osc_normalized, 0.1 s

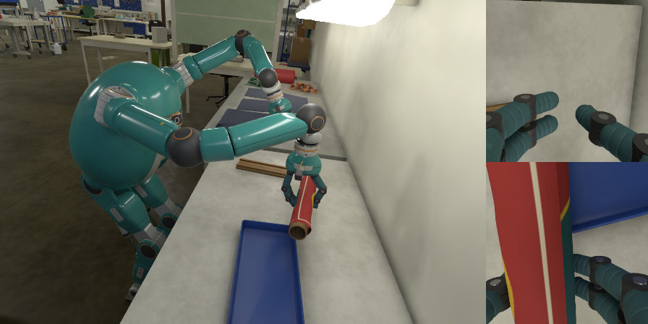R 647 -291 110, 5 -1 -100, -99 11 -5, 38, tips 0 -47 145, 12 9 147, -12 8 148. L 597 118 141, 49 -4 -87, 87 -6 50, 14, tips 0 16 146, 12 -15 147, -12 -15 147. Base. Camera 588 -943 554, -14 87 -47, 98 20 8

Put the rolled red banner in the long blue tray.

[-0.035, -0.142, 0.000, -0.005, -0.003, 0.041, 0.63, 0.000, 0.000, 0.000, 0.000, 0.000, 0.000, 0.000, 0.000, 0.000, 0.000, 0.000, 0.000, 0.000, 0.000, 0.000, 0.77, 0.000, 0.000, 0.000, 0.000, 0.000, 0.000, 0.000, 0.000, 0.000, 0.000, 0.000, 0.000]
